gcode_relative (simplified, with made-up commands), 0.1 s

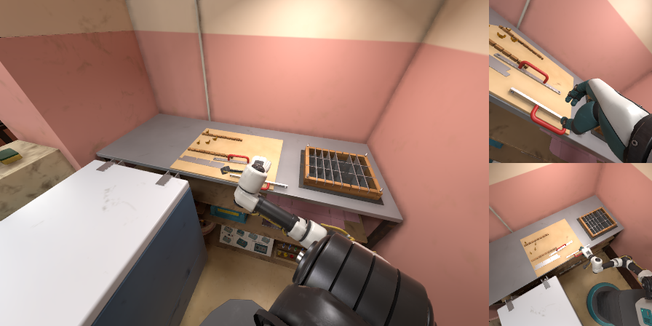R 411 -506 117, 20 -34 -92, 46 -80 40, 32, tips 15 23 125, 24 70 125, 6 70 126, -10 40 66, -21 39 59. Base. Head -45 38. Camera 66 -67 630, 53 -56 -64, -71 -70 2

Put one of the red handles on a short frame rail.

G91 G1 X-5.0 Y8.4 Z-2.7 A-3.2 B-1.8 C-0.2 S32.1
